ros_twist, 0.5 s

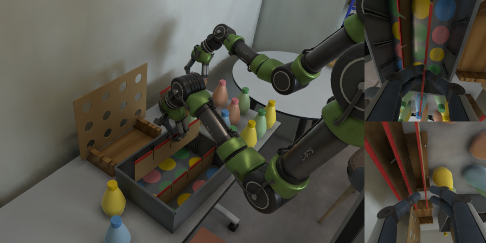R 650 -388 161, 5 36 -93, -99 14 0, 17, tips 0 -18 145, 12 17 147, -12 17 147. L 533 -7 181, -10 -11 -99, 98 -21 -8, 0, tips 0 6 145, 12 -8 146, -12 -9 146. Base. Camera 170 751 898, 32 -72 -62, -88 -47 8

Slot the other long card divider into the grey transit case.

right_twist: {linear: {x: 0.000, y: 0.000, z: 0.000}, angular: {x: 0.00, y: 0.00, z: 0.00}}
right_gripper: {position: 0.018}
right_thumb: {thumb_x: 0.000, thumb_y: 0.000, thumb_z: 0.000}
right_index: {index_x: 0.000, index_y: 0.000, index_z: 0.000}
right_middle: {middle_x: 0.000, middle_y: 0.000, middle_z: 0.000}
left_twist: {linear: {x: 0.000, y: 0.000, z: -0.014}, angular: {x: 0.00, y: 0.00, z: 0.00}}
left_gripper: {position: 0.000}
left_thumb: {thumb_x: 0.000, thumb_y: 0.000, thumb_z: 0.000}
left_index: {index_x: 0.000, index_y: 0.000, index_z: 0.000}
left_middle: {middle_x: 0.000, middle_y: 0.000, middle_z: 0.000}
cmd_vel: {linear: {x: 0.000, y: 0.000}, angular: {z: 0.000}}
